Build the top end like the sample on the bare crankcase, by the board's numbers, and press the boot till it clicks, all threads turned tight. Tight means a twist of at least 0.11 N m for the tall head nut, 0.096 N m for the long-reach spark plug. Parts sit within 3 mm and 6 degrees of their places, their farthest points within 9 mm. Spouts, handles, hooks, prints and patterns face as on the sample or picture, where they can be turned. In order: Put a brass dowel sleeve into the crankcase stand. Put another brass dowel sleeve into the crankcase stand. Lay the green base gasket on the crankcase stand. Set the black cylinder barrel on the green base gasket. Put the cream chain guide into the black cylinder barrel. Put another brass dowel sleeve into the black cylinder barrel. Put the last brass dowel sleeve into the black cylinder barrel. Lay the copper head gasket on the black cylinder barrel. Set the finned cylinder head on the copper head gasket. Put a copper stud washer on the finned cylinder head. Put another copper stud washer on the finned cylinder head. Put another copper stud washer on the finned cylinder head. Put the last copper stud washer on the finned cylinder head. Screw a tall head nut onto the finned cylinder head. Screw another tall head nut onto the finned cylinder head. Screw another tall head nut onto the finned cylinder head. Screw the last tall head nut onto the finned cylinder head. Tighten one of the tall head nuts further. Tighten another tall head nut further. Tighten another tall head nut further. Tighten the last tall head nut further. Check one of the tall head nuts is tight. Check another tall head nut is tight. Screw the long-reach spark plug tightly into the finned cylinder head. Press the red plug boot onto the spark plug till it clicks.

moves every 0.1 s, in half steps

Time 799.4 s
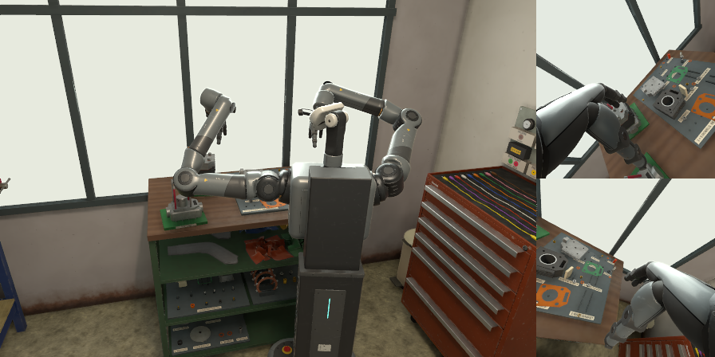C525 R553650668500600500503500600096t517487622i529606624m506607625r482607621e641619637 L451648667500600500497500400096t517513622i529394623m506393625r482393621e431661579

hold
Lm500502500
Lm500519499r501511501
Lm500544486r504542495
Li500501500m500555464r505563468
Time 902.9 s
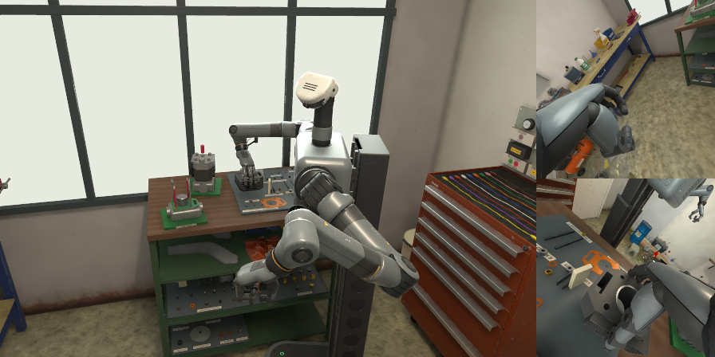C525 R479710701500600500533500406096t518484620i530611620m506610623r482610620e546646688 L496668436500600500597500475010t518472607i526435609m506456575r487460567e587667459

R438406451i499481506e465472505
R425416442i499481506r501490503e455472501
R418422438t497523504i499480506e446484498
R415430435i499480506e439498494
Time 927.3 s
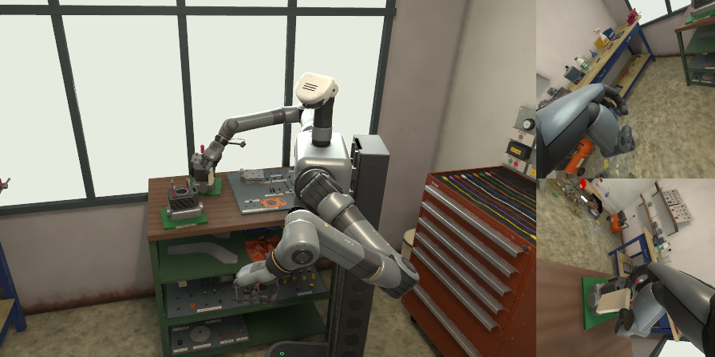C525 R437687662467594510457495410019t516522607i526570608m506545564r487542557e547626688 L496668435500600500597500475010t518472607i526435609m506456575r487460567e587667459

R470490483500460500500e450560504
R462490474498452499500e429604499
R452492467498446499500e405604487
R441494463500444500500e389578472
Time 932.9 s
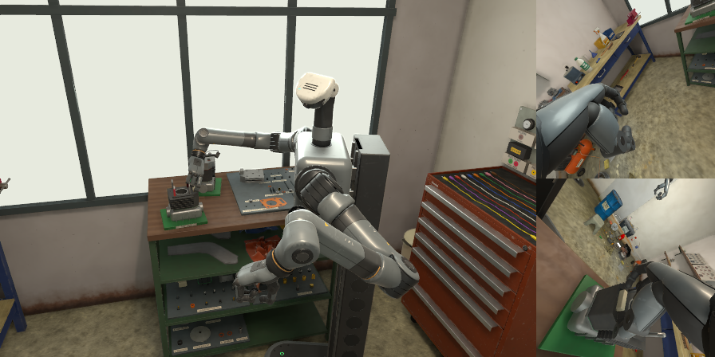C525 R420703651466593486517492402028t517516608i527577609m506543575r487540566e516658680 L496668435500600500597500475010t518472607i526435609m506456575r487460567e586667459

R498458495m500502502
R495446496
R499446497m500500499e497476508
R500450500m500499497e497476508
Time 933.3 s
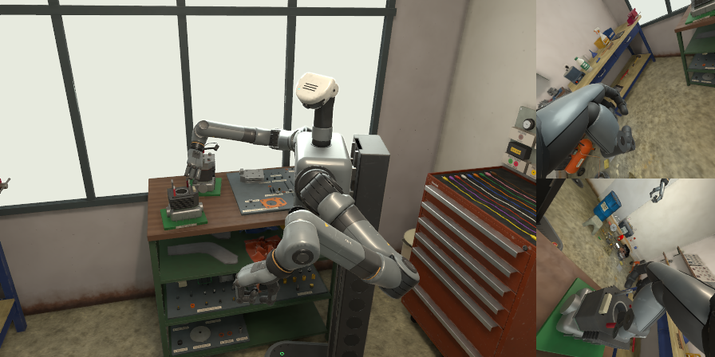C525 R419694650466593486517492402029t517516608i527577609m506545578r487540566e516654681 L496668435500600500597500475010t518472607i526435609m506456575r487460567e587667459

R501460503e496480505
R500474500
R499488502
R499496502 L498500499
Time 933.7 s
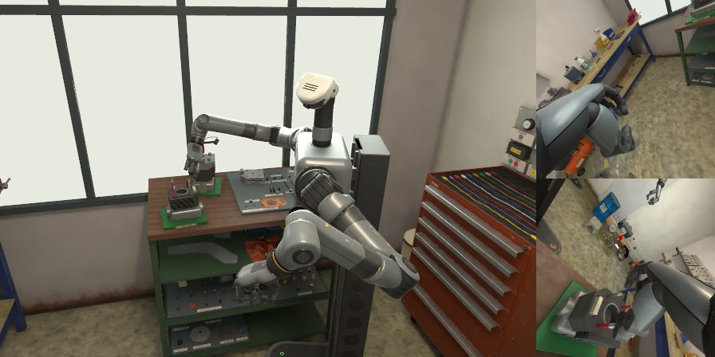C525 R420686650466593486517492402028t517516608i527577609m506544575r487540566e515651682 L496668435500600500597500475010t518472607i526435609m506456575r487460567e587667459

hold
hold
R501500498 L502500501
R503500499t500503500i500497500
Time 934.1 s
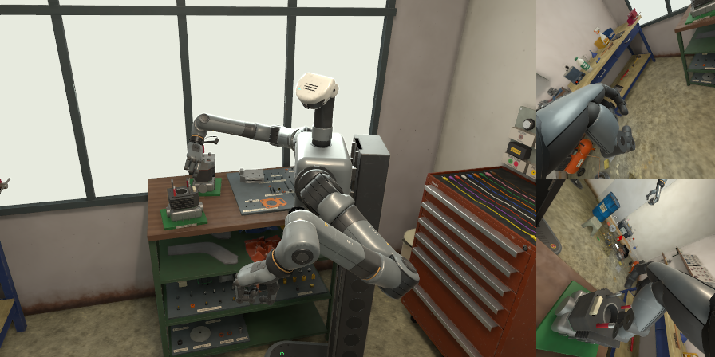C525 R420686650466593486517492402028t517516608i527577609m506544575r487540566e515651682 L496668435500600500597500475010t518472607i526435609m506456575r487460567e586667459

R514504503500502500500t500509500i499492500
R533510509501506498500t500512500i499488500
R563520520501516496500t500501500i500499500
R584526531501526496500t500502499i500499499m500500498r500500498
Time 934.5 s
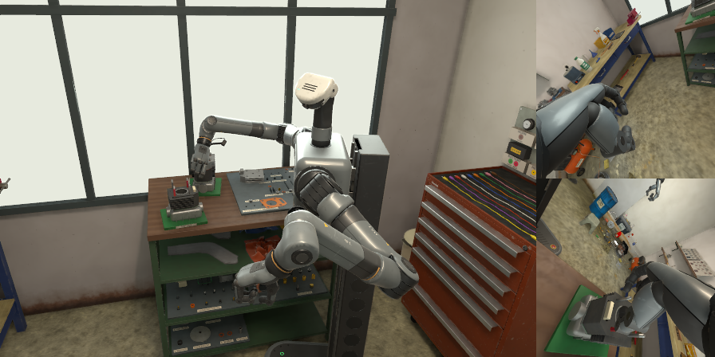C525 R429689653467594490509492401017t517524608i526569609m506544575r487540566e524650685 L496668435500600500597500475010t518472607i526435609m506456575r487460567e587667459

R586528534500530494500t500498500i500496500m500499500r500500501e603438527
R577528535500530494500t500502499i499495500m500500501r500500501e592428517
R569528534501530492500t500503500i500496500m500500501
R567530533501532492500t500504500e578472499
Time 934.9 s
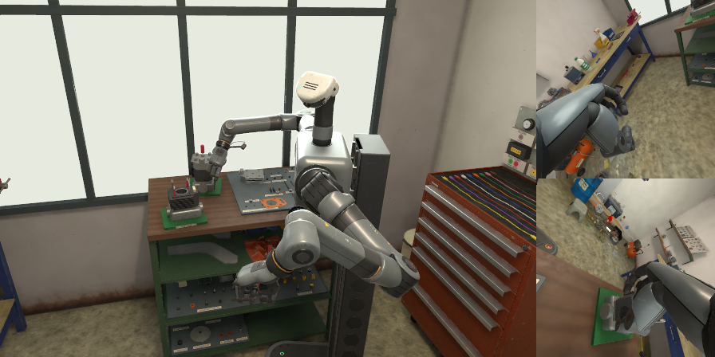C525 R445695661470595498485493401012t517525608i526565609m506544575r487540567e545636689 L496668435500600500597500475010t518472607i526435609m506456575r487460567e587667460

R567530533501532492500i500499500e585522493
R572528537499532491500t500500499i500498499r500500499e594550486
R589530543499538491500t500499500i500500501r500499500e606542475
R604536542499546489500t500500499i500499500r500500499
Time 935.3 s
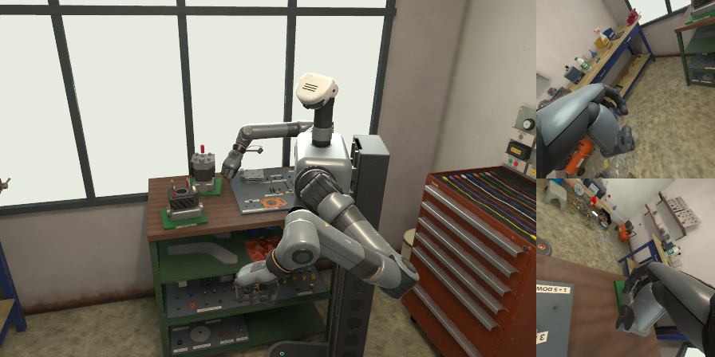C525 R463702670476597504458494409011t517527607i525564609m506544575r487540567e565643686 L496668435500600500597500475010t518472607i526435609m506456575r487460567e587667459

R615536535499548489500t501503499i500497499m500500498r500500499e629532445
R616534525497548490500t500500501i500500499m500500499r500501500e627566419
R619534518495550490500t500501501i500501501m500500501r500500501e619586393
R621534512495550490500i500502501m500500501e604588371
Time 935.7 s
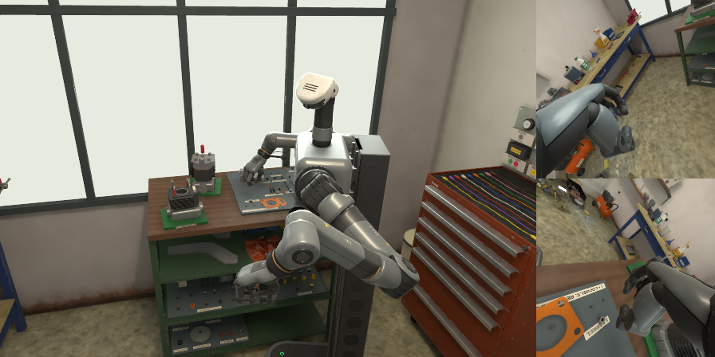C525 R489709676486599509427495431009t517528608i525563609m506544575r487540567e593656669 L496668435500600500597500475010t518472607i526435609m506456575r487460567e586667459

R623534506495548490500e585584350
R620534501493548489500e560578337
R621534499491550490500e533574325
R620536497490548492500e515552334
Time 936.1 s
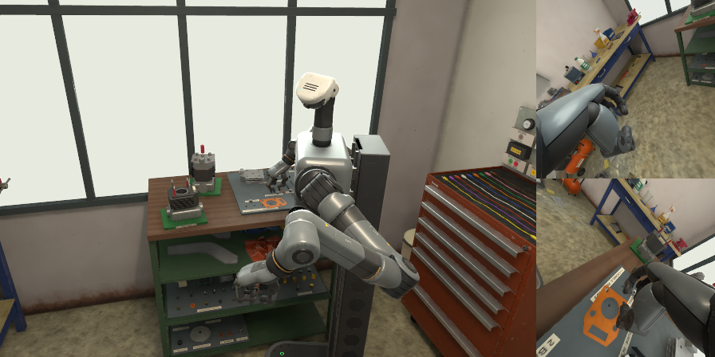C525 R515716677494600507407497463009t518529608i525564609m506544575r487540567e607672634 L496668435500600500597500475010t518472607i526435609m506456575r487460567e587667459

R620540497490546492500e513514358
R616542500489546494500e514486384
R602542505491538495500e508482416
R584542508495526496500e509476448
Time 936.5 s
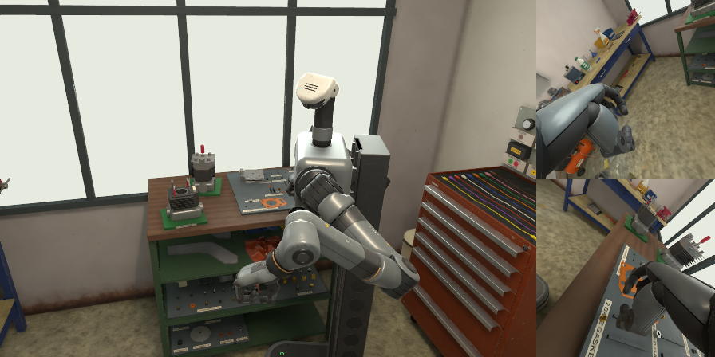C525 R537724677499600502400499491009t518529608i525564609m506544575r487540567e609672608 L496668435500600500597500475010t518472607i526435609m506456575r487460567e587667459

R557534507496514499500e510478476
R528524503498506499500
R510514501
R504508501
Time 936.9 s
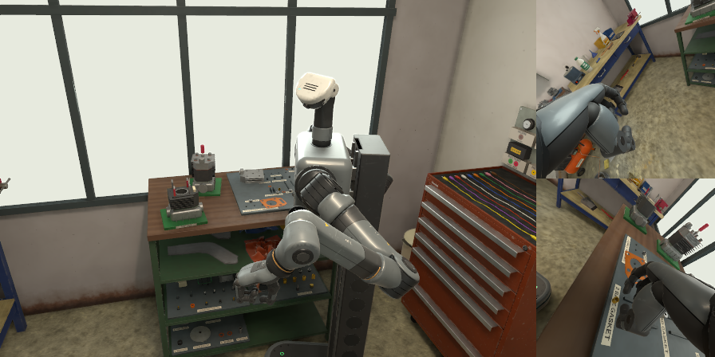C525 R545729678500600500400500498009t518529608i525564609m506544575r487540567e610669604 L496668435500600500597500475010t518472607i526435609m506456575r487460567e587667459

hold
hold
R493510496e506494502
R488522492500502500500e504496501
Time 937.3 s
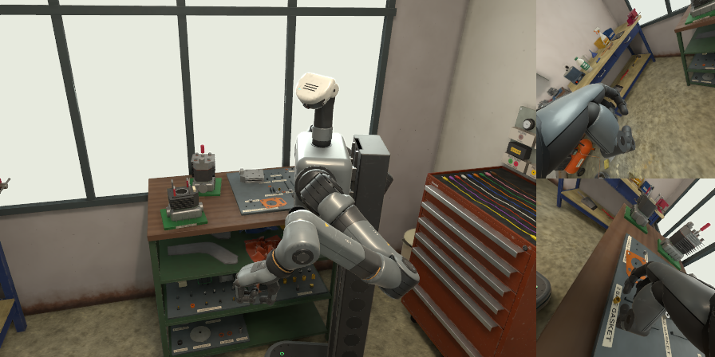C525 R545731677500600500400500498009t517529608i525564609m506544575r487540567e611669604 L496668435500600500597500475010t518472607i526435609m506456575r487460567e587667459

R490526492e498504499
R496524494500500500500e494508498
R499518497
R500512500
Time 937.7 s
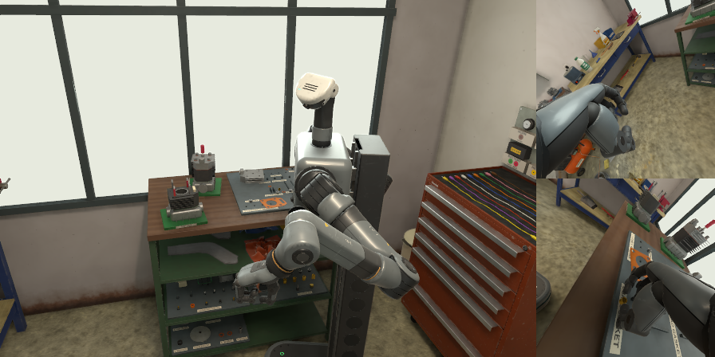C525 R544736677500600500400500498009t517529608i525564609m506544575r487540567e610670604 L496668435500600500597500475010t518472607i526435609m506456575r487460567e586667459

R500506500
R500504500
hold
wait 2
Rt500505500i500495500
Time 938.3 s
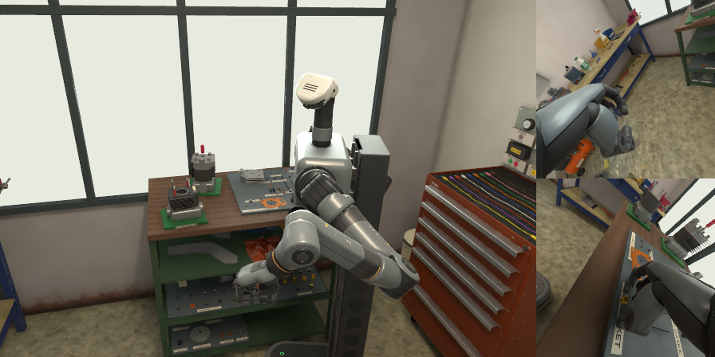C525 R544737677500600500400500498009t518529608i525564609m506544575r487540567e610670604 L496668435500600500597500475010t518472607i526435609m506456575r487460567e587667459

hold
Ri500495500
Rt500502500i500495500
Rt500502500i500495500
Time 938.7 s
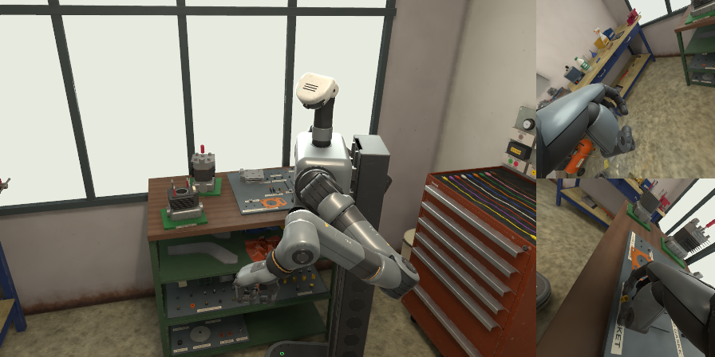C525 R544737677500600500400500498001t517533608i525558609m506544575r487540567e610670604 L496668435500600500597500475010t518472607i526435609m506456575r487460567e587667459

Rt500498499i500499499
Rt500500498i500499498m500500499r500500499
Rt501503497i500497497m500500497r500500497
Rt501505498i500496498
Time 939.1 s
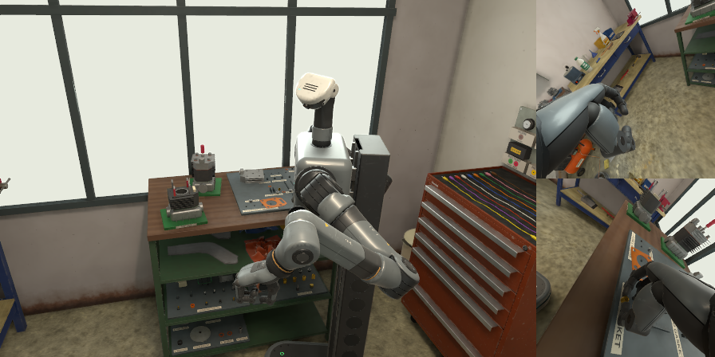C525 R544737677500600500400500498001t517533607i525557608m506544574r487540566e610670604 L496668435500600500597500475010t518472607i526435609m506456575r487460567e587667459

Rm500500497r500500497
Rt501505499i500495499m500500497r500500497
Rm500500497r500500497
Rt501505499m500500497r500500497
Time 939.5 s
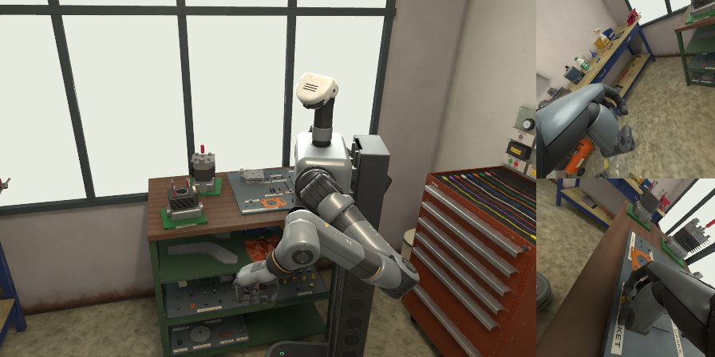C525 R544737677500600500400500498000t517534607i525556608m506544570r487540562e610670604 L496668435500600500597500475010t518472607i526435609m506456575r487460567e587667459

Rt501506498i500494497m500500497r500500497
Rm500500497
Rm500500497r500501497
hold
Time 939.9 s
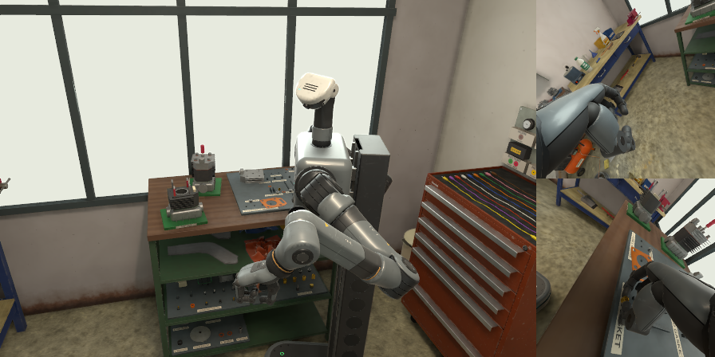C525 R544737677500600500400500498000t517534607i525556609m506544566r487541559e610670604 L496668435500600500597500475010t518472607i526435609m506456575r487460567e587667459

Rm500501498
Rm500501498r500501499
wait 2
R500498500
R500496500
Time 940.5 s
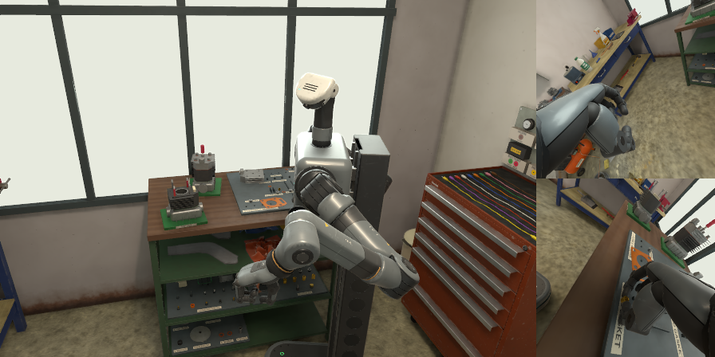C525 R544736677500600500400500498000t517534607i525555609m506545563r487542557e610670604 L496668435500600500597500475010t518472607i526435609m506456575r487460567e587667459

R500490500
R497486501
R489482507
R476480515
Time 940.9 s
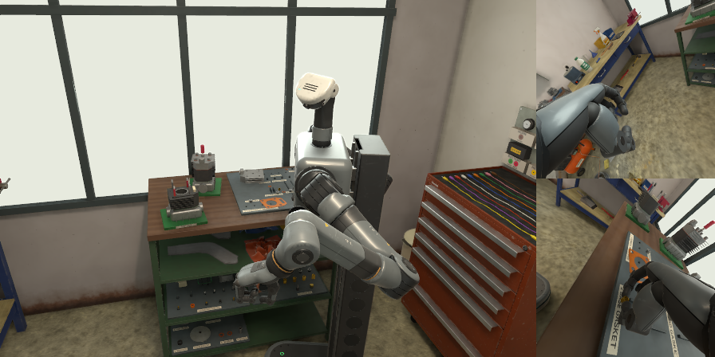C525 R543734677500600500400500498000t517534607i525555609m506545563r487542557e610670605 L496668435500600500597500475010t518472607i526435609m506456575r487460567e587667459

R445480525
R414480534
R392484537500502500500
R387488533
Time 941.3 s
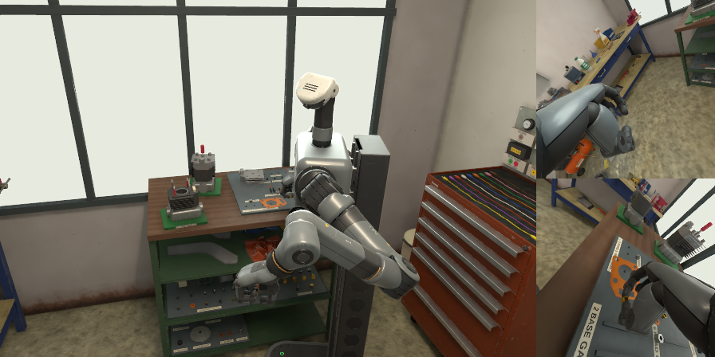C525 R527730684500600500400500499000t517534607i525555609m506545563r487542557e607676619 L496668435500600500597500475010t518472607i526435609m506456575r487460567e586667459

R381488527501502503500
R379486520e437548572
R379480513e430546569
R381474508502502501500
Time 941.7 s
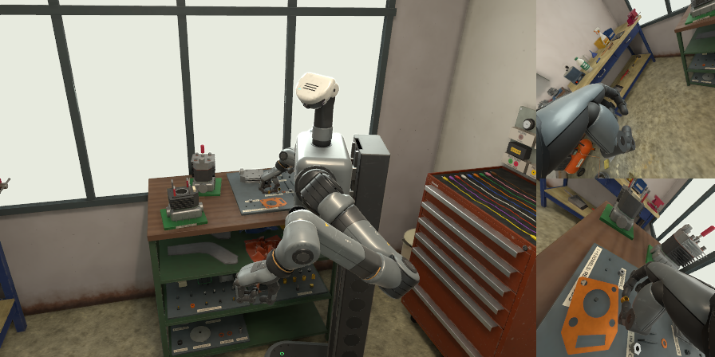C525 R501726688500600500400500499000t517534607i525555609m506545563r487542557e594686636 L496668435500600500597500475010t518472607i526435609m506456575r487460567e587667459

R383468502
R385460496501502503500
R391448490
R396440483501502503500
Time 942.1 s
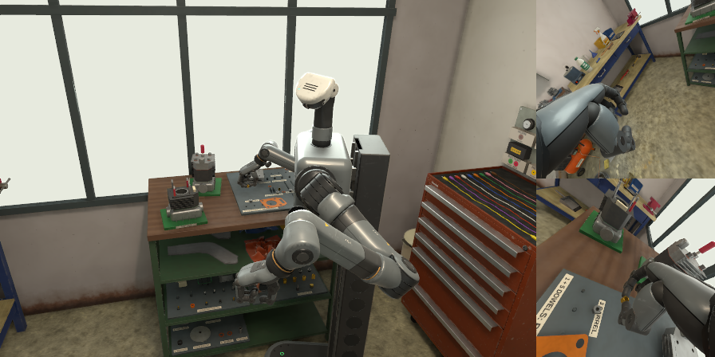C525 R476718688499600500400499501000t517534607i525555609m506545563r487542557e577691650 L496668435500600500597500475010t518472607i526435609m506456575r487460567e587667459

R400434476
R404430471501500503500
R407430464501500503500
R407432456501502503500
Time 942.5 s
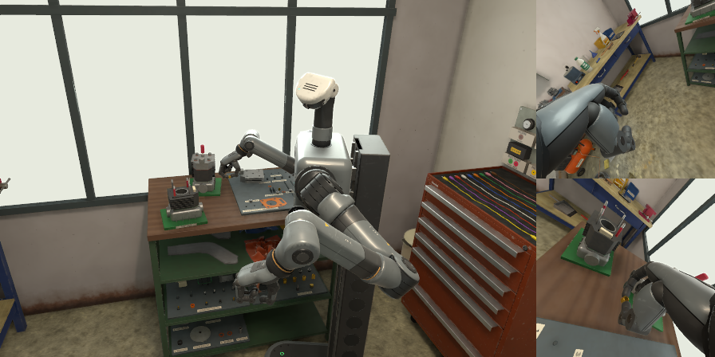C525 R455703681498600501400498501000t517534607i525555609m506545563r487542557e558691661 L496668435500600500597500475010t518472607i526435609m506456575r487460567e587667459

R411440446e406494523
R412448436
R411458427
R413468420501502503500
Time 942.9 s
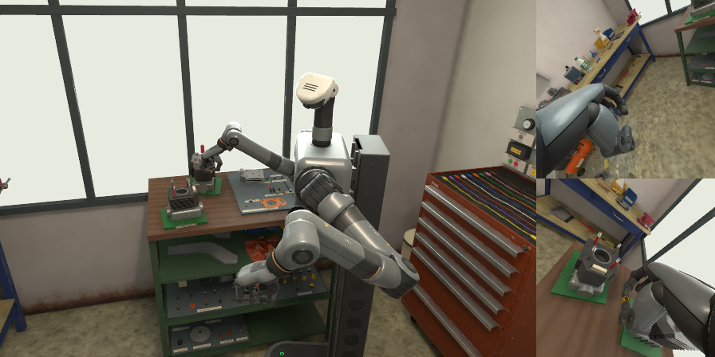C525 R435691668499600501400499502000t517534607i525555609m506545563r487542557e538689665 L496668435500600500597500475010t518472607i526435609m506456575r487460567e587667459

R415476416
R417482415
R415488414
R417494416499500502500
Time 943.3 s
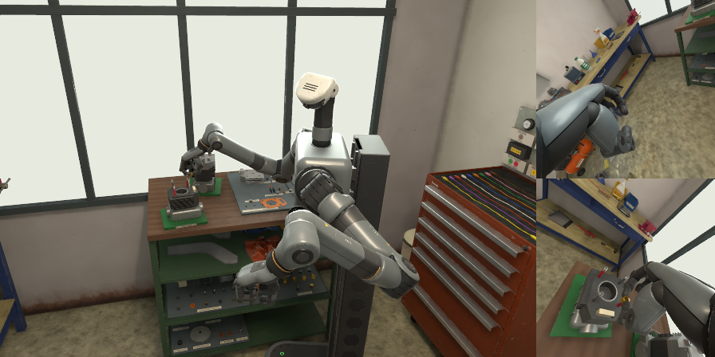C525 R417687650498600502400498503000t517534607i525555609m506545563r487542557e518686662 L496668435500600500597500475010t518472607i526435609m506456575r487460567e587667459

R423502427
R433512443
R457518466
R482520485
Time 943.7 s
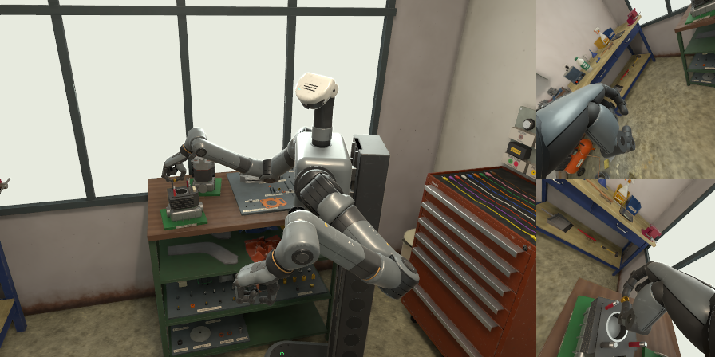C525 R404688637498600502400498503000t517534607i525555609m506545563r487542557e506683656 L496668435500600500597500475010t518472607i526435609m506456575r487460567e587667459

R495516496
R499508502
R499504502
R500502500
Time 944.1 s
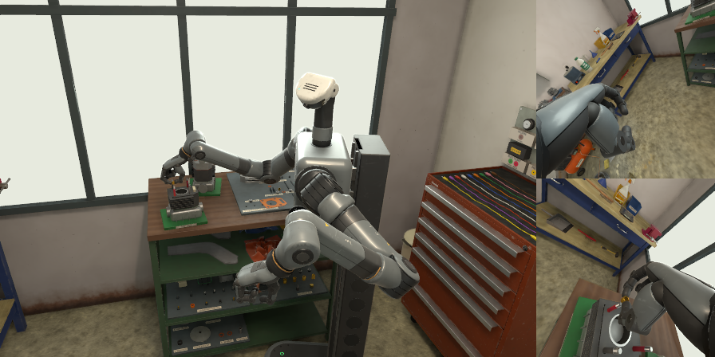C525 R402691637497600502400497503000t517534607i525555609m506545563r487542557e506684655 L496668435500600500597500475010t518472607i526435609m506456575r487460567e587667459

hold
Rt502506499i499493496r500501500
Rt502507498i499492495
R501504503t502508498
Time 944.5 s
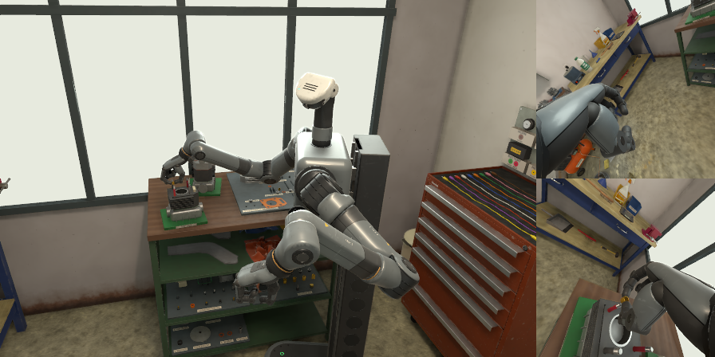C525 R402691636497600502400497503000t517534607i525555609m506545563r486543557e506684655 L496668435500600500597500475010t518472607i526435609m506456575r487460567e587667459

R502510505498500499500t502508497i499492495
R502510505
R501508503t503508497
R500508500
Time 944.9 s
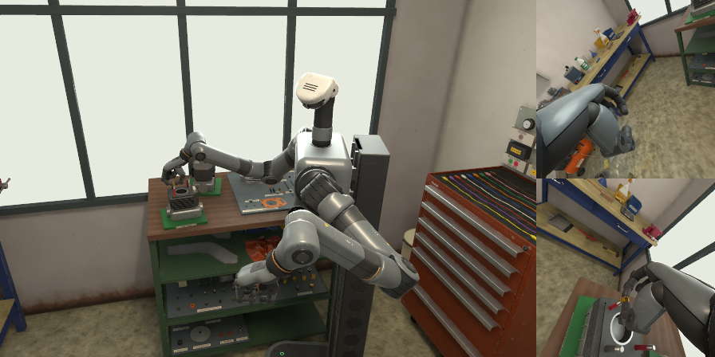C525 R402693637498600501400498503000t517534608i525555609m506545563r486543557e507685655 L496668435500600500597500475010t518472607i526435609m506456575r487460567e587667459

R500506500
R500504500
R500506500
R500508500
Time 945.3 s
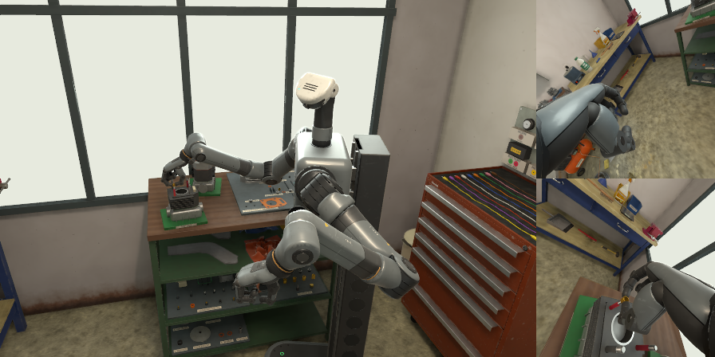C525 R402694637497600501400497503000t517534608i525555609m506545563r486543557e507685655 L496668435500600500597500475010t518472607i526435609m506456575r487460567e587667459

R500508500
hold
R501506498500500500500
hold
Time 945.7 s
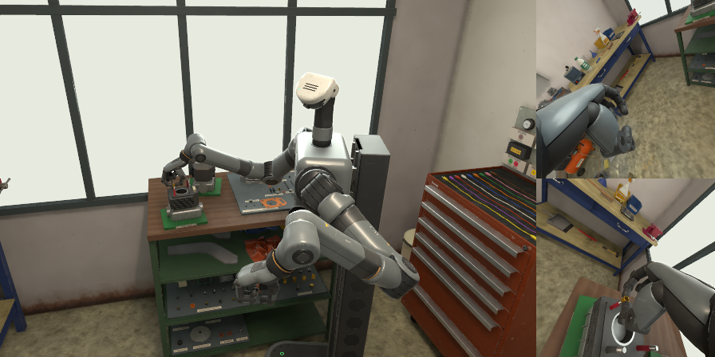C525 R402694637497600501400497503000t517534607i525555608m506545563r486543557e507685655 L496668435500600500597500475010t518472607i526435609m506456575r487460567e587667459

hold
R500504500t501504499i499495498
R500500500t500501500i500499500
R502494501502500501500t500499500i500501500
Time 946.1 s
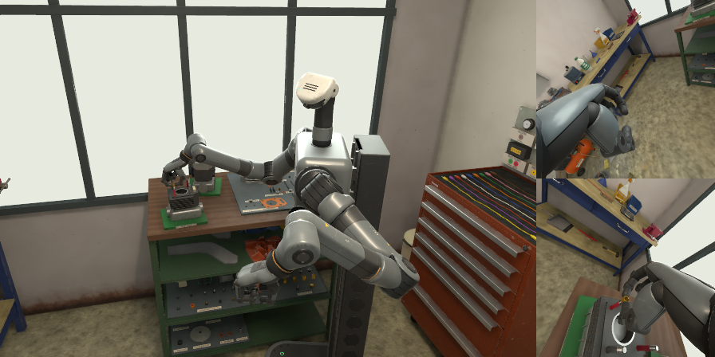C525 R402694637497600501400497503000t517534608i525555609m506545563r486543557e507685655 L496668435500600500597500475010t518472607i526435609m506456575r487460567e587667459

R502488501503500503500t500498500i500502500
R500484500t500498499i500502499
R500482500
R500486500i500503500m500499503r500499502
